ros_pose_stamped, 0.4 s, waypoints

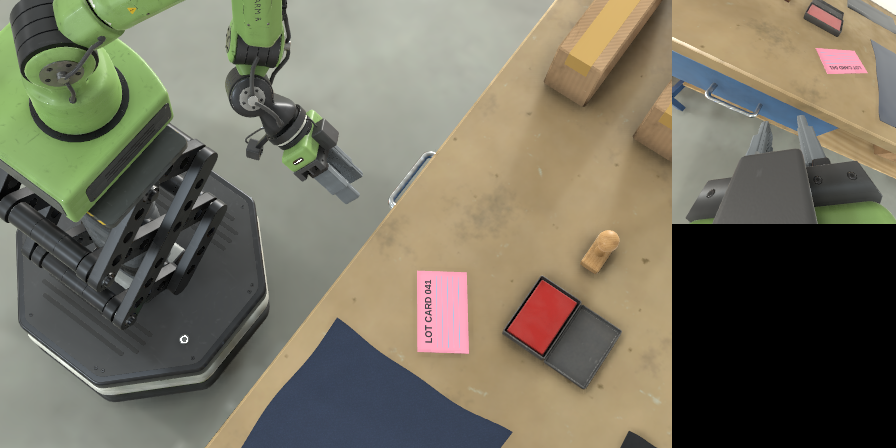R 180 -398 840, 10 -77 -63, -81 -43 39, 38. Camera -364 -724 2208, 32 21 -92, 59 -81 3
pose: {position: {x: 0.1801, y: -0.3978, z: 0.8402}, orientation: {x: 0.812, y: -0.397, z: 0.238, w: 0.355}}
gripper: {position: 0.0375}

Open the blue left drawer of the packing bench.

pose: {position: {x: 0.2248, y: -0.3878, z: 0.7997}, orientation: {x: 0.879, y: -0.218, z: 0.131, w: 0.403}}
